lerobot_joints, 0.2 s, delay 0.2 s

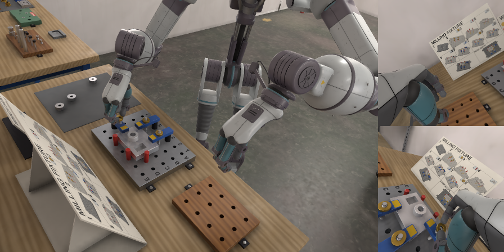R joints -13 23 24 138 20 -83 19, 407 -431 91, 6 0 -100, 94 -33 5, 9, tips 25 36 133, 26 76 135, 9 56 79. L joints 69 25 -61 103 53 -75 22, 666 -85 227, 0 0 -100, -71 71 0, 28, tips 22 -34 153, 34 -82 155, 9 -82 154. Torso joints 563. Camera 1188 -231 755, -76 4 -64, -4 99 12
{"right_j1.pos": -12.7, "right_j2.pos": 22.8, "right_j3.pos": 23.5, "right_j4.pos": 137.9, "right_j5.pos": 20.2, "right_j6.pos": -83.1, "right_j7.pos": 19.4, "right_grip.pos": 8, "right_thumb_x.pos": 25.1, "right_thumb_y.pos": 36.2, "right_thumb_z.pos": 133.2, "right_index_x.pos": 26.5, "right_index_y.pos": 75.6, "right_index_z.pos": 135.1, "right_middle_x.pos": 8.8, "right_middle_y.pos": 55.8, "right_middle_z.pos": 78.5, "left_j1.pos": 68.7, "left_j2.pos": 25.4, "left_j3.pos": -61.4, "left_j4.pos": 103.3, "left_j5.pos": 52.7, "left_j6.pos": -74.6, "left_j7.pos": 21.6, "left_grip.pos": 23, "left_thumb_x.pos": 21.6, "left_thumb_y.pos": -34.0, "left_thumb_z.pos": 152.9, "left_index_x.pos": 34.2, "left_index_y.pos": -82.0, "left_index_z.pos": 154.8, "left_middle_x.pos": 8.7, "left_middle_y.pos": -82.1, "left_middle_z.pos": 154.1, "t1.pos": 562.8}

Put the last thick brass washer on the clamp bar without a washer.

{"right_j1.pos": -13.2, "right_j2.pos": 22.4, "right_j3.pos": 23.3, "right_j4.pos": 137.3, "right_j5.pos": 19.8, "right_j6.pos": -82.0, "right_j7.pos": 19.2, "right_grip.pos": 0, "right_thumb_x.pos": 26.1, "right_thumb_y.pos": 49.1, "right_thumb_z.pos": 127.5, "right_index_x.pos": 28.7, "right_index_y.pos": 62.0, "right_index_z.pos": 128.0, "right_middle_x.pos": 8.8, "right_middle_y.pos": 55.8, "right_middle_z.pos": 78.4, "left_j1.pos": 68.7, "left_j2.pos": 25.4, "left_j3.pos": -61.4, "left_j4.pos": 103.3, "left_j5.pos": 52.7, "left_j6.pos": -74.6, "left_j7.pos": 21.6, "left_grip.pos": 23, "left_thumb_x.pos": 21.7, "left_thumb_y.pos": -34.1, "left_thumb_z.pos": 152.9, "left_index_x.pos": 34.2, "left_index_y.pos": -81.9, "left_index_z.pos": 154.9, "left_middle_x.pos": 8.7, "left_middle_y.pos": -82.0, "left_middle_z.pos": 154.2, "t1.pos": 562.7}
